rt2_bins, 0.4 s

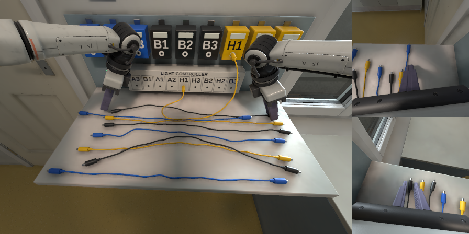R 556 -316 16, 3 -50 -86, -100 -7 0, 22. L 540 288 32, -10 49 -87, 98 21 0, 0. Base. Camera 150 5 407, 69 4 -73, 6 -100 0

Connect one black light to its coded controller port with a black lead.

0 128 128 128 128 128 128 211 128 129 119 128 128 128 255 128 128 128
